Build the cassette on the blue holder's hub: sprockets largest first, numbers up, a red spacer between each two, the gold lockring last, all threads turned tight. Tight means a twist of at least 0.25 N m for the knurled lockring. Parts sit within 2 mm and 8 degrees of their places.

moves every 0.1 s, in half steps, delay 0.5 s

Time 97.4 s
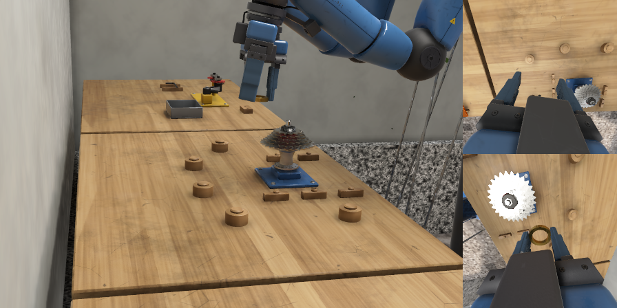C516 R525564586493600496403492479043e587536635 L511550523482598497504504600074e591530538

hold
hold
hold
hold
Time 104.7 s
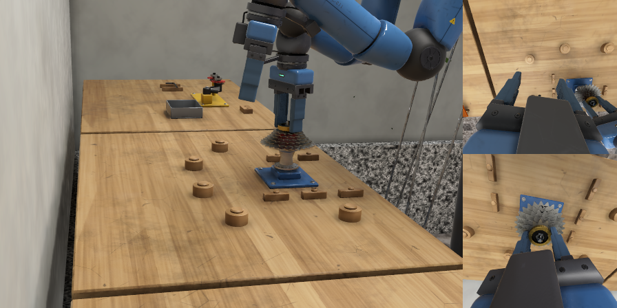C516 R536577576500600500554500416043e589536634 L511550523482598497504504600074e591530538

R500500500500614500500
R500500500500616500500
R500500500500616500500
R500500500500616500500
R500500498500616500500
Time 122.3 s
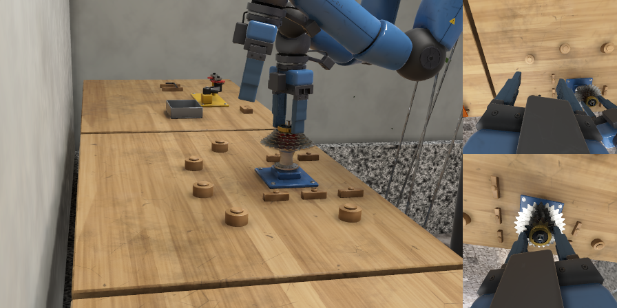C516 R536577576500600500429500570055e589536633 L511550523482598497504504600074e591530538

R500498500498392500500
R500498500498392500500
R502500500500392502500
R502500500500392502500
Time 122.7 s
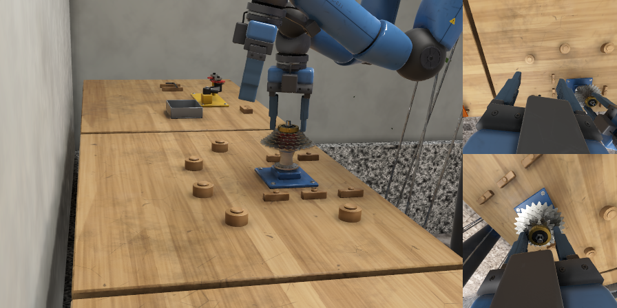C516 R536577576500600501400500494055e589535633 L511550523482598497504504600074e591530538

R500500500500390500500
R500500502500392500500
R500500502500400500476
R500498500500438500500
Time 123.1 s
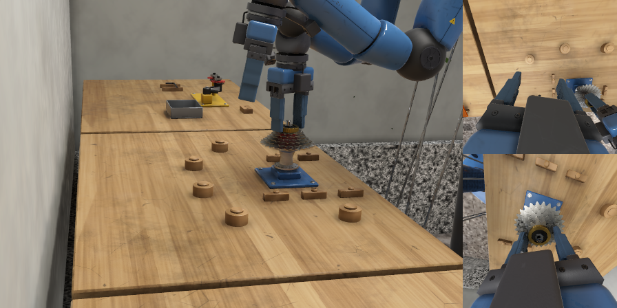C516 R536577576500600500437500422055e589536633 L511550523482598497504504600074e591530538

R500498500500480500500
hold
R502500500500500500500
hold
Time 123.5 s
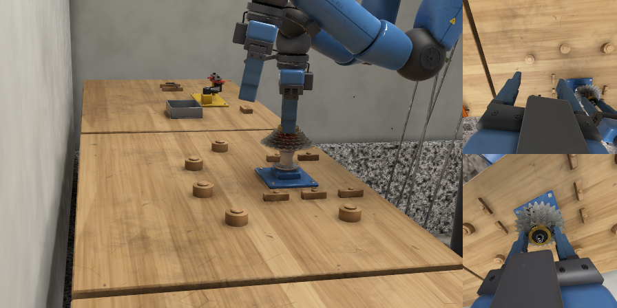C516 R536577576500600500514500401055e589536634 L511550523482598497504504600074e591530538

hold
hold
hold
R502500500500544500500
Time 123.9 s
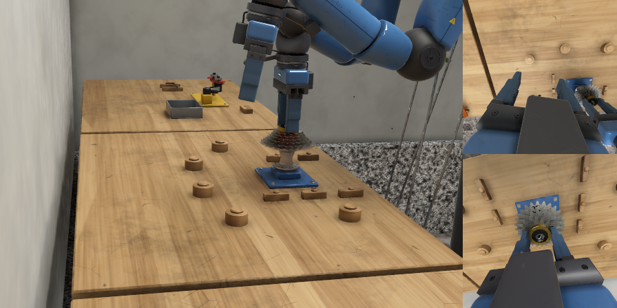C516 R536577576500600500523500403044e589536634 L511550523482598497504504600074e591530538

R502500500500590500500
R502500500500604500500
R502500500500604500500
R502500498500604500500
R500500498500606500500
R500500498500606500500
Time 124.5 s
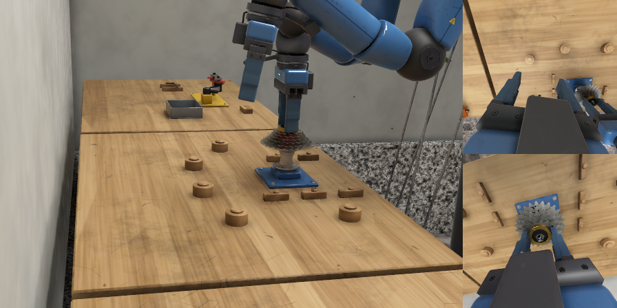C516 R536577576500600500499500400044e589536634 L511550523482598497504504600074e591530538

R500500498500604500500
R500500498500604500500
R500500498500606500500
R500500498500606500500
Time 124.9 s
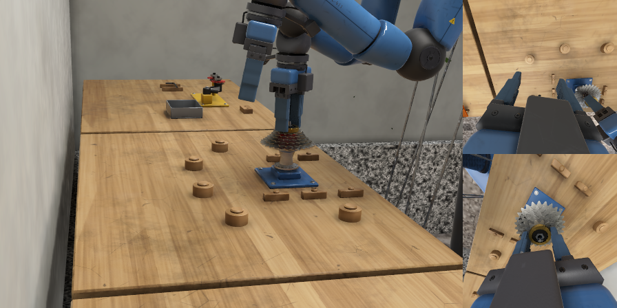C516 R536577576499600500427500431044e589536634 L511550523482598496504504600074e591530538

R500500498500604500500
R498500498498604500500
R498500498498604500500
R498500498500606500500
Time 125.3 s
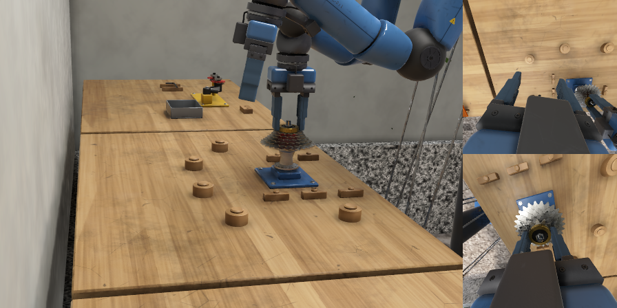C516 R536577577500600501400500505044e589536634 L511550523482598496504504600074e591530538

R498500498500606500500
R498500498500604500500
R498500500500600500500
R498500500500584500500
